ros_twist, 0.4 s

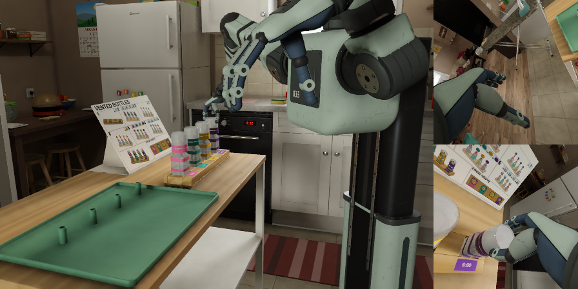R 160 -754 174, 0 0 -100, 48 -87 0, 49, tips 13 12 104, 20 74 107, 5 74 105, -9 36 47. L 386 409 394, 0 0 -100, -100 0 0, 81, tips 13 10 103, 18 -89 104, 3 -90 105, -11 -90 102. Base. Camera 563 817 442, -25 -94 -23, -96 26 -1

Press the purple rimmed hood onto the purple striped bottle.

right_twist: {linear: {x: 0.001, y: 0.003, z: -0.013}, angular: {x: 0.00, y: 0.00, z: 0.00}}
right_gripper: {position: 0.034}
right_thumb: {thumb_x: 0.001, thumb_y: 0.002, thumb_z: -0.002}
right_index: {index_x: -0.001, index_y: -0.004, index_z: -0.001}
right_middle: {middle_x: 0.001, middle_y: 0.006, middle_z: 0.002}
right_ring: {ring_x: 0.000, ring_y: 0.000, ring_z: 0.000}
left_twist: {linear: {x: 0.000, y: 0.004, z: -0.001}, angular: {x: 0.00, y: 0.00, z: 0.00}}
left_gripper: {position: 0.081}
left_thumb: {thumb_x: 0.000, thumb_y: 0.000, thumb_z: 0.000}
left_index: {index_x: 0.000, index_y: 0.000, index_z: 0.000}
left_middle: {middle_x: 0.000, middle_y: 0.000, middle_z: 0.000}
left_ring: {ring_x: 0.000, ring_y: 0.000, ring_z: 0.000}
cmd_vel: {linear: {x: 0.000, y: 0.000}, angular: {z: 0.000}}
